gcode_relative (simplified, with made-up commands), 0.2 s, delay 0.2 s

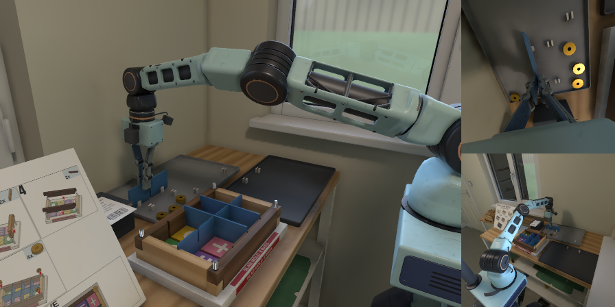R 730 74 846, 5 1 -100, -100 -4 -5, 3. Base. Camera 128 668 1237, 45 -82 -35, -87 -49 2

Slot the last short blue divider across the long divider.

G91 G1 X-1.3 Y0.3 Z17.5 A0.0 B0.0 C0.2 S0.0
